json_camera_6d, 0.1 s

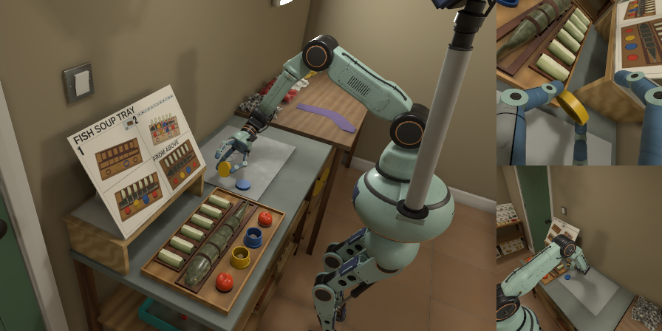R -84 -1 1355, -52 76 -38, -85 -50 16, 75, tips 0 -31 147, 50 29 147, -40 26 148. Base. Camera 885, 11 -82 -56
{"arm": {"position": [-0.084, -0.001, 1.355], "rotation": [0.070, -0.409, -0.910, -0.851, -0.500, 0.160], "gripper": 0.075, "thumb": [0.000, -0.031, 0.147], "index": [0.050, 0.029, 0.147], "middle": [-0.040, 0.026, 0.148]}, "base": [0.000, 0.000, 0.000]}

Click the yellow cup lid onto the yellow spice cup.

{"arm": {"position": [-0.084, -0.011, 1.372], "rotation": [0.146, -0.426, -0.893, -0.855, -0.508, 0.102], "gripper": 0.060, "thumb": [0.000, -0.025, 0.145], "index": [0.050, 0.029, 0.147], "middle": [-0.034, 0.019, 0.147]}, "base": [0.000, 0.000, 0.000]}
